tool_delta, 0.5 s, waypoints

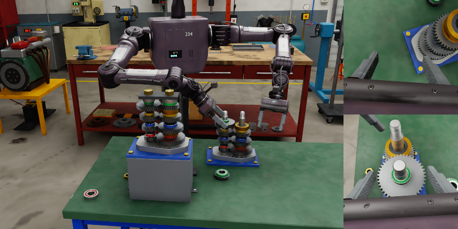R 213 542 1318, 72 68 -12, -16 -1 -99, 95. L 410 574 1320, -28 83 -49, -87 0 50, 81. Base. Camera 719, -1 36 93, 100 2 0

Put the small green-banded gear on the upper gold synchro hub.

R409522368490500509500 L622509595480500529500 B500500500
